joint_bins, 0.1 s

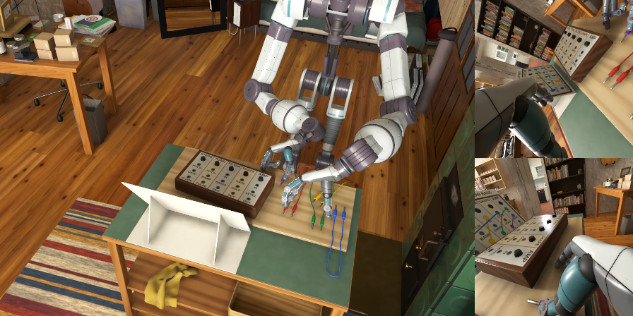R joints 30 13 -52 101 -31 -103 143, 639 -46 836, 68 6 -73, 7 -100 -2, 49, tips 23 10 153, 21 105 155, 9 54 92. L joints 66 20 -32 60 69 -68 -86, 930 153 1005, 50 1 -86, -2 100 0, 119, tips 21 14 152, 30 -130 154, 6 -130 154. Torso joints 552. Base. Camera 1919 257 2044, -71 -26 -66, -38 92 4

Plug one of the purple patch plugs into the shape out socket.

128 128 128 129 128 127 127 100 129 127 128 128 126 127 128 128 128 128 128 128 128 128 128 128 255 128 128 128 128 128 128 128 128 128 128 128 128 128
